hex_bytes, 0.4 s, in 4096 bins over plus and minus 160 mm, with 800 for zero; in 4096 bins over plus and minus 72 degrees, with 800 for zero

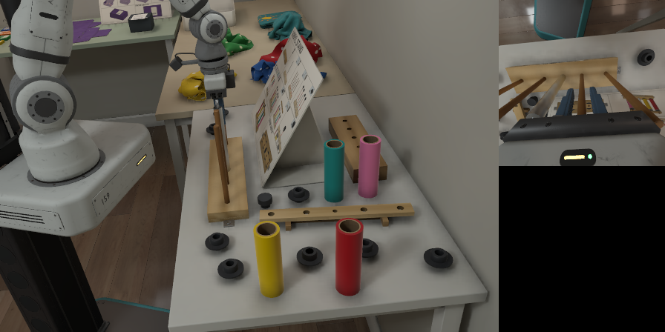R -115 478 1014, 0 100 0, -5 0 100, 30. Camera 623, -5 53 85, 100 9 0

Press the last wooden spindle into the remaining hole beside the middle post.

80E7F65FA800800800BA5
